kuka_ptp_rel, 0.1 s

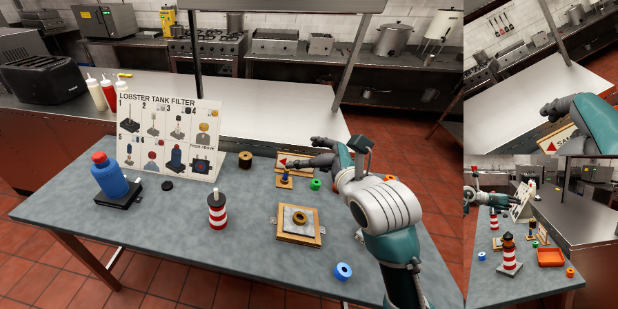R joints 16 29 0 137 20 -75 89, 540 -170 1072, 65 63 -42, 72 -69 8, 96, tips 15 -12 123, 23 106 124, 6 106 125, -10 40 69, -22 39 64. Torso joints 666. Base. Camera 137 -1 1398, 77 3 -64, 3 -100 0

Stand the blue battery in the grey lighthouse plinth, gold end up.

PTP_REL {A1 0.27, A2 0.57, A3 -0.80, A4 -1.18, A5 0.10, A6 1.67, A7 -1.53}
GRIP(95.2)
SET_thumb({thumb_x 0.2, thumb_y 4.2, thumb_z 0.9})
SET_index({index_x 0.0, index_y -5.5, index_z 0.5})
SET_middle({middle_x 0.0, middle_y -4.0, middle_z 0.0})
SET_ring({ring_x -0.4, ring_y 0.5, ring_z -1.6})
